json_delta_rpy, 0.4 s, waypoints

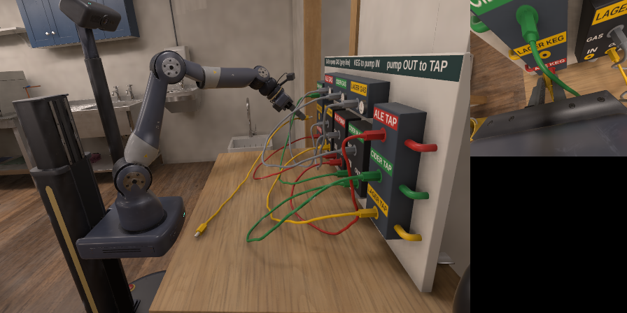R 651 267 180, 71 -1 -71, -2 -100 -1, 17. Base. Camera 488 -757 404, -10 94 -34, 99 7 -10

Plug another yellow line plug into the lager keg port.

{"arm": {"position": {"x": 26.9, "y": -3.8, "z": 5.3}, "grip": 0.00}}
